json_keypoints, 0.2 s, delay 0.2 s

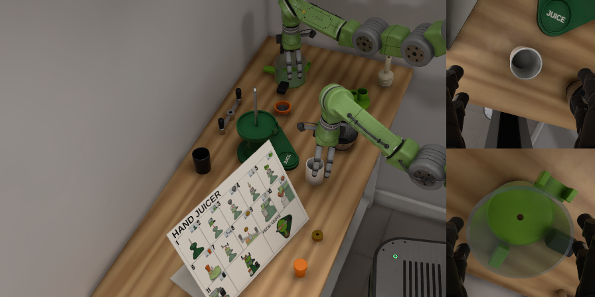R 607 -471 75, 0 0 -100, -30 95 0, 126, tips 18 -74 147, 18 74 147, -18 74 147, -18 -74 147. L 456 28 145, 13 -9 -99, 8 -99 10, 126, tips 18 74 147, 18 -74 147, -18 -74 147, -18 74 147. Base. Camera 402 1303 1572, 18 -65 -74, -98 -19 -8
{"right": {"points": [606.8, -470.8, 194.6, 629.1, -540.1, 74.5, 584.6, -400.9, 74.8], "thumb": [18.5, -73.9, 146.7], "index": [18.4, 73.7, 146.7], "middle": [-18.4, 73.7, 146.7], "ring": [-18.4, -73.7, 146.7]}, "left": {"points": [439.8, 38.3, 263.5, 461.8, -44.9, 152.5, 449.8, 100.0, 137.7], "thumb": [18.4, 74.0, 146.6], "index": [18.4, -74.1, 146.5], "middle": [-18.4, -74.1, 146.5], "ring": [-18.4, 74.1, 146.5]}, "base": [0.0, 0.0, 0.000]}

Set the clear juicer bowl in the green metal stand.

{"right": {"points": [606.5, -470.8, 194.9, 626.3, -531.8, 74.9, 587.2, -409.6, 74.9], "thumb": [18.5, -62.5, 146.9], "index": [18.4, 62.7, 147.0], "middle": [-18.4, 63.0, 147.0], "ring": [-18.4, -66.2, 146.9]}, "left": {"points": [439.7, 38.4, 263.6, 461.7, -44.7, 152.5, 449.7, 100.2, 137.8]}, "base": [0.1, -0.1, 0.000]}
